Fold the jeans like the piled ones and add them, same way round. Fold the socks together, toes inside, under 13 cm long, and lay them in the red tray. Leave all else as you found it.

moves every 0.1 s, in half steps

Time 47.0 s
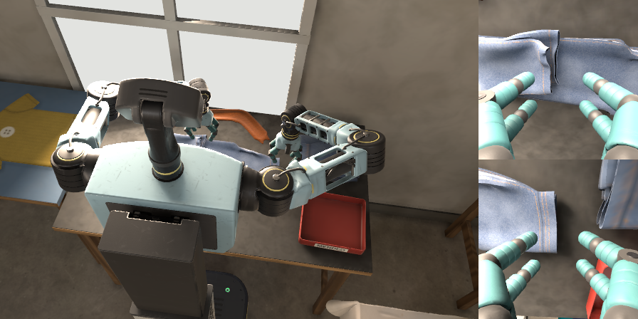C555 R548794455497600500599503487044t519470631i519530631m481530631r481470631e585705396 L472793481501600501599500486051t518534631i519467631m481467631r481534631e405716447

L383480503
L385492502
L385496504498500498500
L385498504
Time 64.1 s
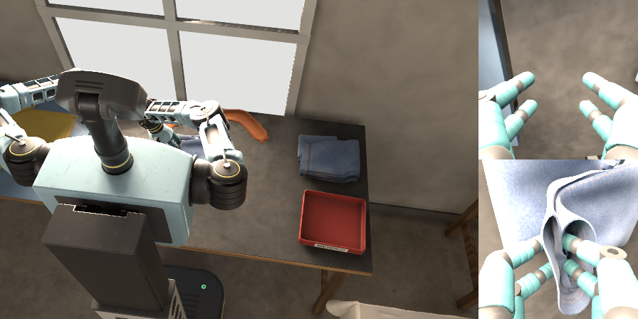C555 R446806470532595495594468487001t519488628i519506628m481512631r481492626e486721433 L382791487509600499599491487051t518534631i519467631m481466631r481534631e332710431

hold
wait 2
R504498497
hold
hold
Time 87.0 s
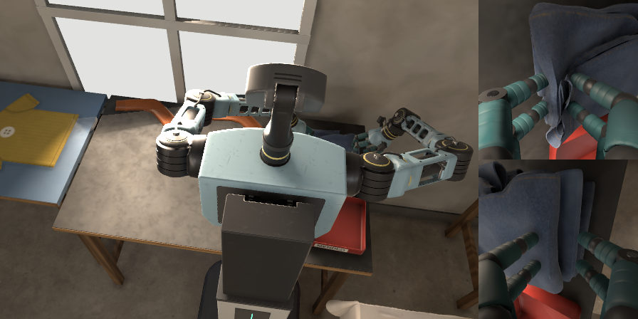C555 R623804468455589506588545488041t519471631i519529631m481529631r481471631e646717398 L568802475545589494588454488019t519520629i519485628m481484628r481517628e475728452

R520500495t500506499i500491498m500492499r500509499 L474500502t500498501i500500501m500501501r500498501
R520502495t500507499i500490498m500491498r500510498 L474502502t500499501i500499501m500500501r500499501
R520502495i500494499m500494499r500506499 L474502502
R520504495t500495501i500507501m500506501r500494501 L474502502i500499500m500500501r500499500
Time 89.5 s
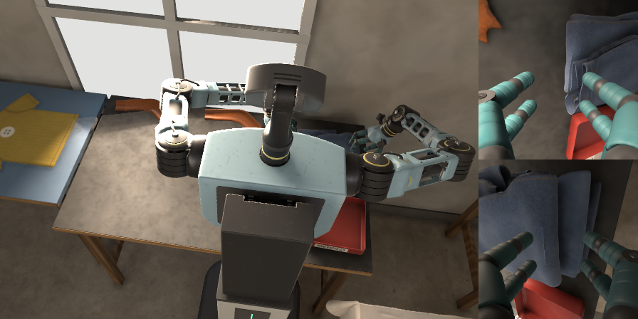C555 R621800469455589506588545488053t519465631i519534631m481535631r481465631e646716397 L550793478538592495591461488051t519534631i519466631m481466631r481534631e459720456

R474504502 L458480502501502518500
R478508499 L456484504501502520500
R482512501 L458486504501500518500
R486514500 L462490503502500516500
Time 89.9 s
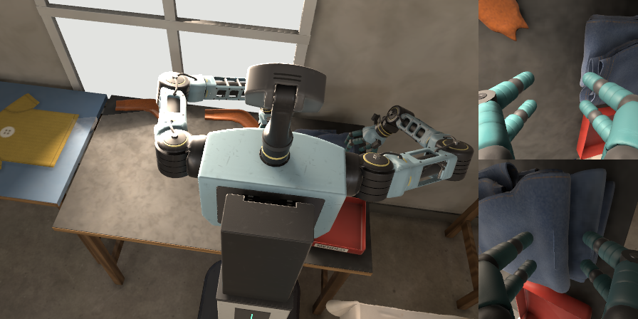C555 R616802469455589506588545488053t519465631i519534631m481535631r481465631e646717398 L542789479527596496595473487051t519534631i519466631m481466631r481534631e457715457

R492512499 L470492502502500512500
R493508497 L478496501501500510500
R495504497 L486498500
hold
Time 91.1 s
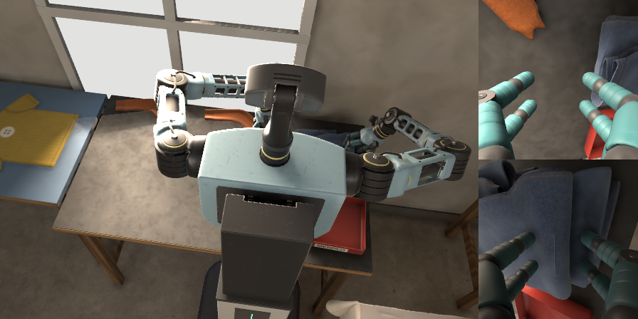C555 R615804469455589506588545488046t519469631i519531631m481532631r481468631e645718399 L537788479521598497597479487051t519534631i519466631m481466631r481534631e456713457

R496500499t500505500i500495500m500495500r500505500
R496500499t500505500i500495500m500495500r500505500
R496500499t500505500i500495500m500495500r500505500
R496500499t500505500i500495500m500495500r500505500
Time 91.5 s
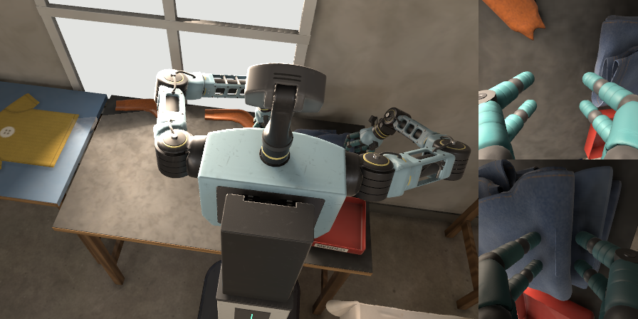C555 R615804469455589506588545488037t519474631i519527631m481527631r481473631e645718399 L537788479521598497597479487051t519534631i519466631m481466631r481534631e456713457

R496500499t500505500i500495500m500495500r500505500
R496502499t500505500i500495500m500495500r500505500
R496502499t500505500i500495500m500496500r500505500
Rt500505500i500495500m500496500r500505500
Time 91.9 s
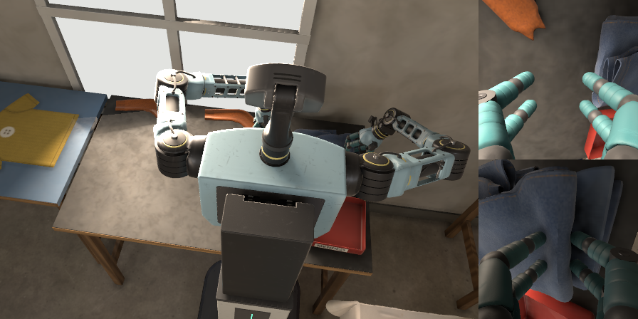C555 R615805470455589506588545488024t519480631i519520631m481521631r481479631e645718399 L537788479521598497597479487051t519534631i519466631m481466631r481534631e456713457

R494500499t500505500i500495500m500496500r500505500
Rt500506500i500494500m500495500r500505500
R494500499t500506500i500494500r500505500
R496502499t500506499i500494499m500495500r500505500
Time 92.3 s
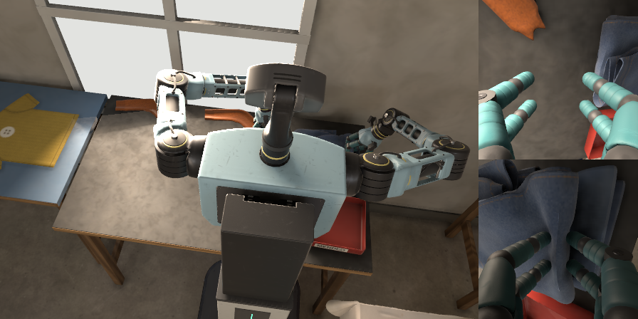C555 R614805470455589506588545488014t519486632i519516632m481517631r481484631e645718399 L537788479521598497597479487051t519534631i519466631m481466631r481534631e456713457

R496502499t500507499i500493499m500495500r500505500
R496502499t500507499i500493499m500495500r500505500
Rt500501500m500494500r500506500
R494502499i500498499m500493499r500506499
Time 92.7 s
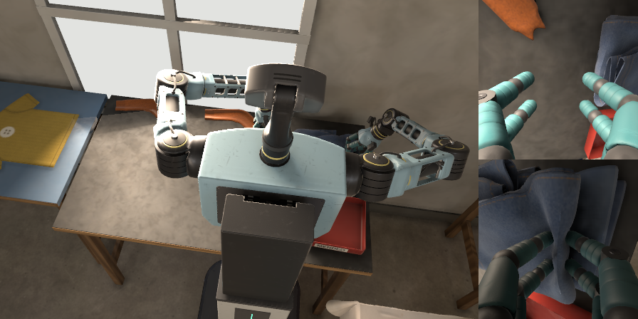C555 R614805470455589506588545488010t519488632i519514632m481515632r481488632e645718399 L537788479521598497597479487051t519534631i519466631m481466631r481534631e456713457

Rt500501499m500492499r500507499
Rt500504498i500495498m500495498r500504498
Rt500509497i500487495m500488495r500511495
R498500498t500513495i500480492m500481491r500518491
R502500498t500515493i500477489m500477489r500522489
R508500497m500478489
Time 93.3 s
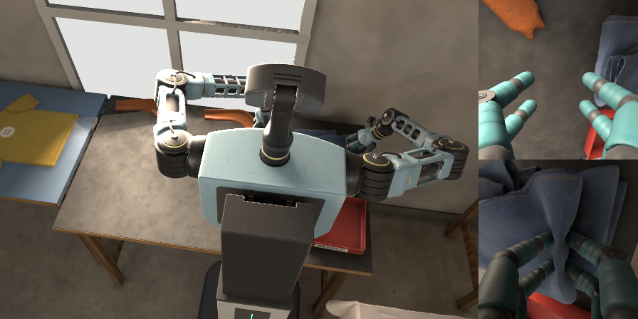C555 R614805470455589506588545488007t519490631i519513632m481513632r481490631e645718399 L537788479521598497597479487051t519534631i519466631m481466631r481534631e456713457

R510500497
R514500496
R516500496t500513494
R516500496
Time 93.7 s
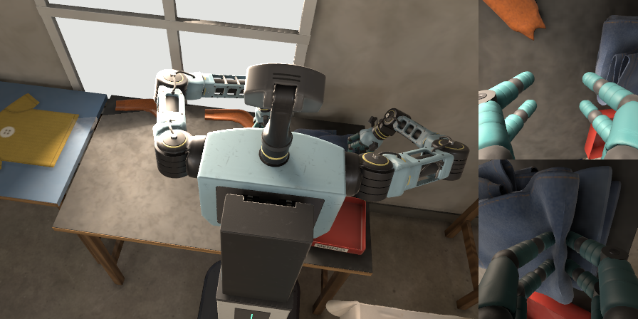C555 R616805470455589506588546488006t519490631i519512631m481513632r481490631e645718399 L537788479521598497597479487051t519534631i519466631m481466631r481534631e456713457

R516500496
R516500496
R516500496
R516500496
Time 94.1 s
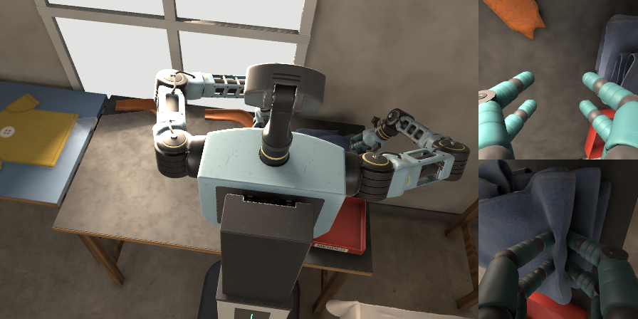C555 R618805469455589506588546488006t519490631i519512631m481513632r481490631e645718399 L537788479521598497597479487051t519534631i519466631m481466631r481534631e456713457

hold
hold
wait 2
R502498498i500479490m500479490r500520490
R504496497t500505497i500487494m500488494r500511494
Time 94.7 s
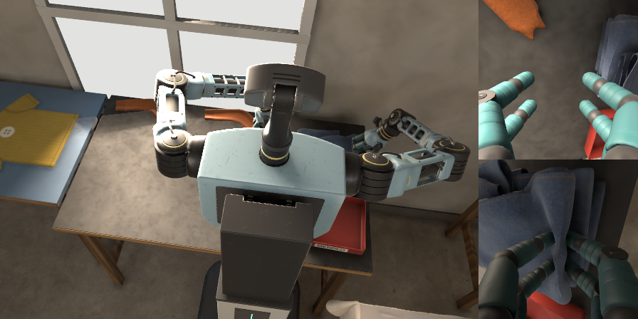C555 R619805469455589506588546488006t519490631i519512631m481513632r481490631e645718398 L537788479521598497597479487051t519534631i519466631m481466631r481534631e456713457

Rt500491500i500504499m500504499r500494499
R504496497t500481501i500516500m500516500r500482500
R502494498t500481500i500519500m500518500r500481500
R500494498i500515500m500515500r500485500
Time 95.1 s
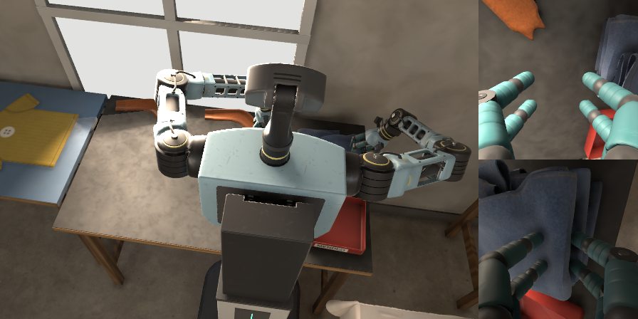C555 R620805469455589506588545488034t519474631i519524631m481524632r481476631e645718398 L537788479521598497597479487051t519534631i519466631m481466631r481534631e456713457

R500494498t500496500i500507500m500506500r500493500
R500494498i500502500r500498500
R500494498t500501500
R500494498
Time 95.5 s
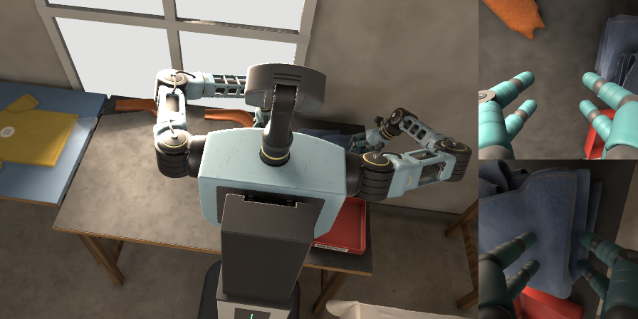C555 R620804469455589506588545488045t519469631i519531631m481530631r481469631e645718398 L537788479521598497597479487051t519534631i519466631m481466631r481534631e456713457

R500494498r500501500
R502494498
R510494497
R518494495
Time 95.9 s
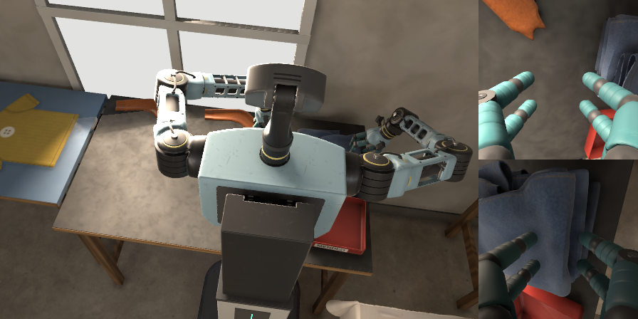C555 R621803469455589506588545488044t519470631i519531631m481530632r481470631e646717397 L537788479521598497597479487051t519534631i519466631m481466631r481534631e456713457

R523494495
R525496492
R525496494
R525494494
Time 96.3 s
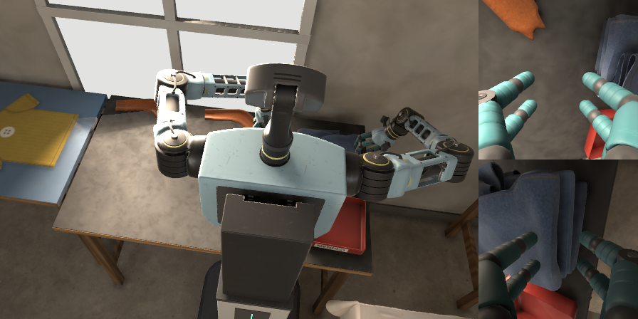C555 R626803468455589506588545488044t519470631i519531631m481530632r481470631e646717397 L537788479521598497597479487051t519534631i519466631m481466631r481534631e456713457

R525494494
R523494495
R516496496
hold
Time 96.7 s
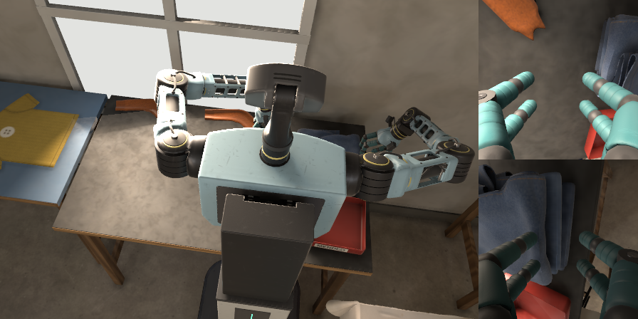C555 R630802468455589506588545488044t519470631i519531631m481530632r481470631e646717396 L537788479521598497597479487051t519534631i519466631m481466631r481534631e456713457

hold
R500498498
hold
hold
R498492498t500502500i500496499m500495499r500504499e501492504 L494498499500496500500t500488500i500512500m500512500r500488500
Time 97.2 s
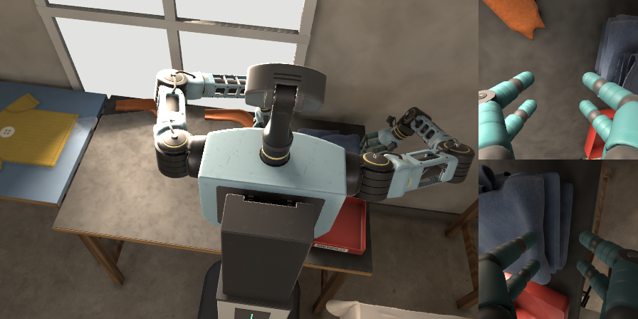C555 R630802467455589506588545488044t519470631i519531631m481530632r481470631e646717396 L537788479521598497597479487051t519534631i519466631m481466631r481534631e456713457

R498484498500500498500t500506499i500490498m500490498r500509498 L490498499498490500500t500496499i500507499m500506499r500494499
R498470498499502496500t500502499i500496499m500496499r500503499 L482498503496482503500t500487497i500521495m500521495r500479495
R496458499497502494500t500499500i500501500m500502500r500498500 L476500503495476505500t500496500i500505500m500505500r500495500
R496446499497504492500i500504501r500496501 L468500505495468505500m500502501r500498501
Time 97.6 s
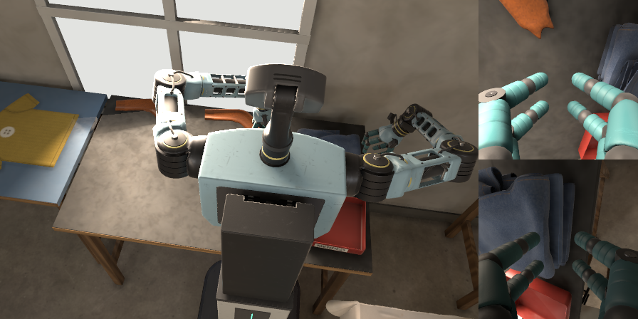C555 R630798467457590506589544487036t519473630i519525630m481525630r481474630e647714395 L535788480520598497598480496024t519522629i519481629m481481629r481519629e454713457

R496438499497504492500 L464500505495462507500t500497500i500505499m500505499r500495499
R494438499497506492500 L462498505493458507500t500486496i500521492m500521492r500479492
R493442497497506492500 L460498506493456507500t500497500i500505499m500505499r500495499
R494450499495506493500 L462498505493456505500t500504502i500491503m500492503r500508503
